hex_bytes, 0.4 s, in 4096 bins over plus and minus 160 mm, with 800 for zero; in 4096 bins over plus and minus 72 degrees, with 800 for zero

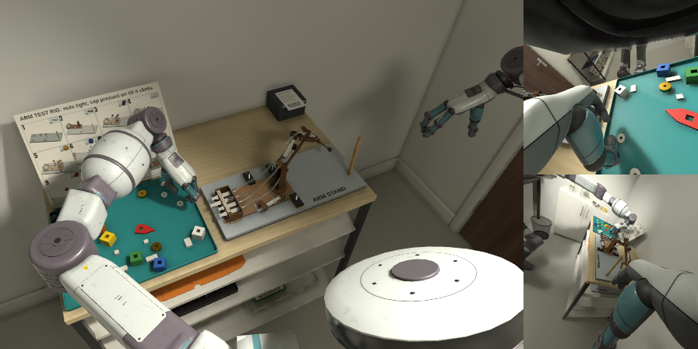R 605 793 903, -1 100 0, -100 -1 -1, 119, tips 21 -14 152, 30 130 154, 6 130 155. L -211 970 770, 1 100 0, -84 0 54, 18, tips 24 -31 134, 25 -84 135, 8 -55 93. Base. Camera 1015, 3 75 67, 100 -4 0

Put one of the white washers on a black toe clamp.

800800800800800800000800800800800800800800800800830850842802803825D9D800800800800800800800800800800800800
